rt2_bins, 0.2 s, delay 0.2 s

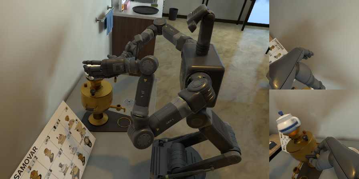R 477 -58 258, -15 84 -52, 98 18 1, 0, tips 15 37 124, 16 58 126, 7 45 63, -10 42 56, -22 42 51. L 491 243 515, 73 -64 -24, -66 -75 -1, 96, tips 15 12 123, 21 -106 124, 4 -106 125, -13 -107 122, -28 -104 102. Base. Camera 274 960 921, 6 -80 -60, -99 -12 6

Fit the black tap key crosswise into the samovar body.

0 118 142 137 128 128 123 255 128 128 128 128 128 128 128 128 128 128 128 128 128 128 128 128 127 128 128 128 128 0 128 128 128 128 128 128 128 128 128 128 128 128 128 128 128 128 128 128
